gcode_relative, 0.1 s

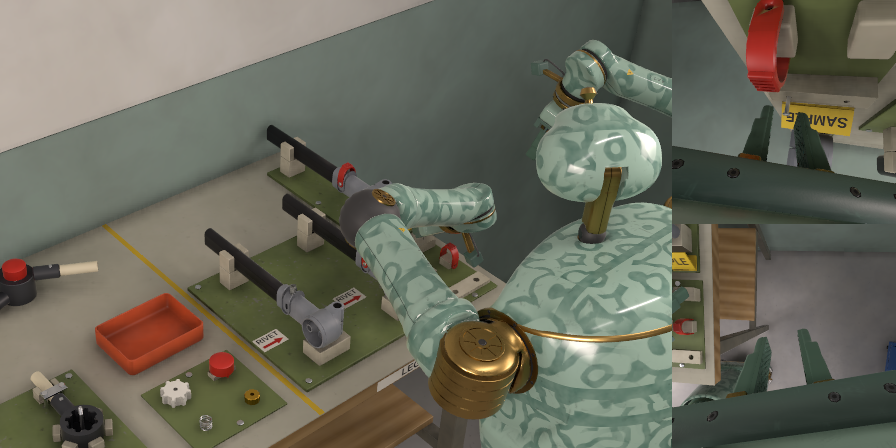R 505 -388 167, 33 9 -94, 26 -97 0, 30. L 570 -168 44, 68 -24 -69, 33 94 0, 24. Base. Camera -529 1110 1249, 59 -56 -59, -66 -75 5

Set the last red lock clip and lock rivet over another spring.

T2 G91 G1 X-0.5 Y0.3 Z0.2 A0.0 B0.0 C0.2 S0.0
